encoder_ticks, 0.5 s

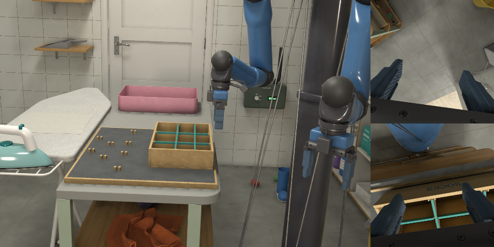R joints -5 -24 137 0 -113 54, 271 -199 134, 1 0 -100, 75 66 0, 94. L joints 15 14 101 0 -115 -15, 492 325 148, 0 0 -100, 0 100 0, 94. Torso joints 809. Base. Camera 1490 741 585, -71 -64 -29, -68 73 4
1989,1771,3609,2045,767,2661,94,2216,2208,3197,2048,738,1880,94,809,0,0,2048

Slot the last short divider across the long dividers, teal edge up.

1893,1746,3651,2050,748,2759,94,2216,2207,3199,2048,738,1880,94,809,0,0,2048
